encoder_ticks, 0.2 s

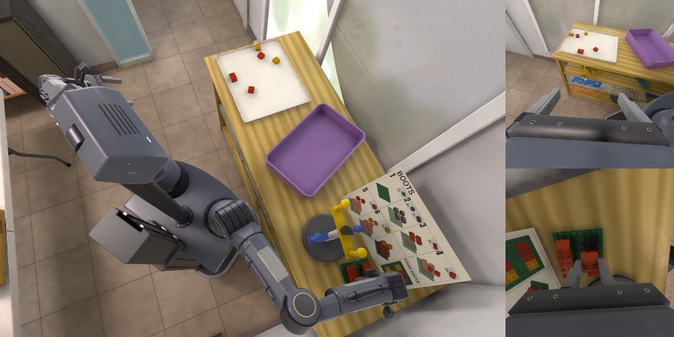R joints -64 -53 -102 72 -65 78 -92, 156 -717 89, 0 1 -100, -72 69 0, 30. L joints 70 -16 -16 115 42 85 56, 217 423 318, 71 -34 -62, -43 -90 0, 110. Torso joints 521. Base. Camera -43 -319 1156, 31 18 -94, 55 -83 2
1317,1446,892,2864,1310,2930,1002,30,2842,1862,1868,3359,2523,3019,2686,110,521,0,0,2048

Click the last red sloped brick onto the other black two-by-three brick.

1322,1443,891,2844,1308,2937,977,0,2842,1862,1868,3359,2523,3019,2686,110,521,0,0,2048
